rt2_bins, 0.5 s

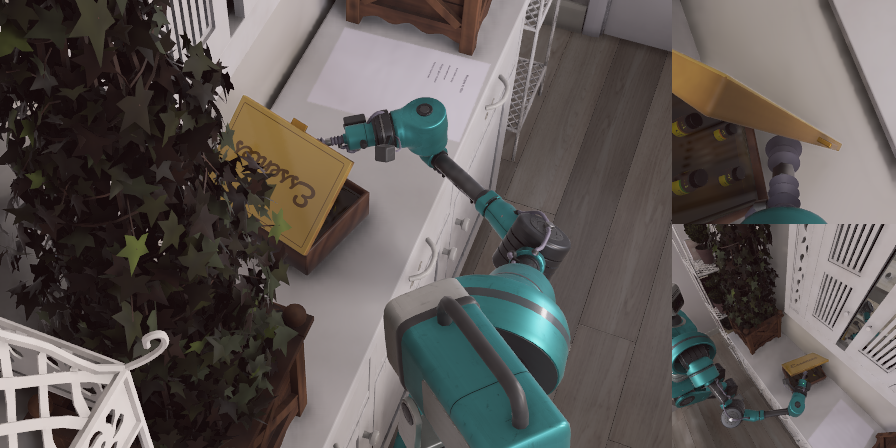R 410 -551 164, 90 42 -10, 19 -18 96, 40. Camera 29 571 1539, 18 -57 -80, -96 -29 -1

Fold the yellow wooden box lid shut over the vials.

0 130 82 77 104 177 77 0
